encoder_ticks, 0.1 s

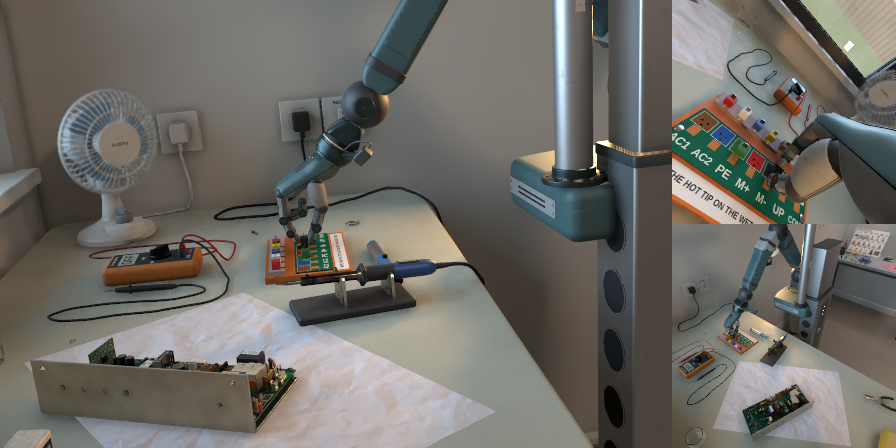R joints -78 30 116 -4 -3, 160 543 32, 3 2 -100, 17 99 3, 2, tips 15 34 124, 16 57 125, 7 45 63. Torso joints 491. Base. Camera -1140 653 417, 95 -12 -27, -15 -98 -9
1159,2391,3362,2001,2016,2,15,34,124,16,57,125,7,45,63,491,0,0,2048

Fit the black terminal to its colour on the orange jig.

1159,2391,3364,1999,2016,0,16,49,119,18,43,120,7,44,64,491,0,0,2048
